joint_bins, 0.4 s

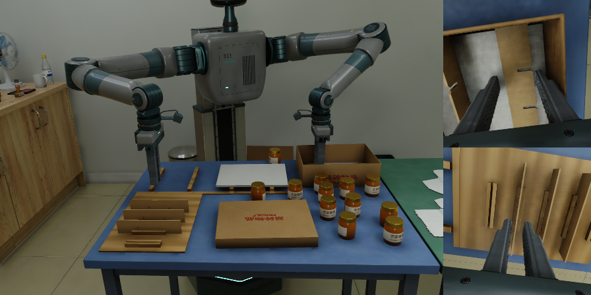R joints 98 74 -105 105 -90 84 -29, 522 -509 116, -2 -2 -100, 86 -50 0, 18. L joints 101 27 -126 115 -95 58 -31, 513 127 18, 0 0 -100, -88 48 0, 55. Torso joints 679. Base. Camera 1588 -747 603, -86 38 -35, 42 91 -5

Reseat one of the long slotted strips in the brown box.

128 128 128 128 128 128 128 36 128 128 128 127 129 128 127 78 128 128 128 128
